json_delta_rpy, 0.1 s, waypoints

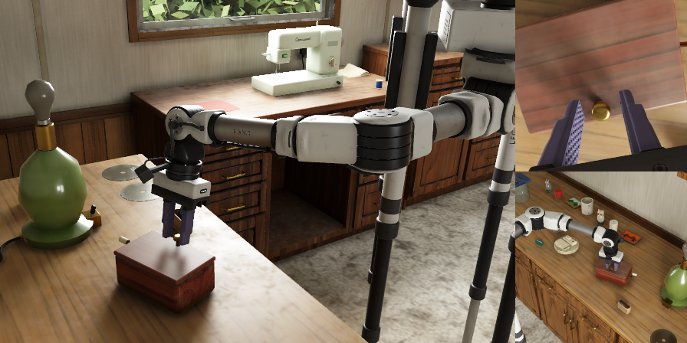R 474 -578 101, 16 -8 -98, -42 -91 0, 35. Camera 1358 -241 642, -90 -18 -39, -21 98 2

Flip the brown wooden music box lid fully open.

{"arm": {"position": {"x": -0.4, "y": 0.1, "z": -2.5}, "rotation": {"roll": 0.1, "pitch": -0.1, "yaw": 0.4}}}
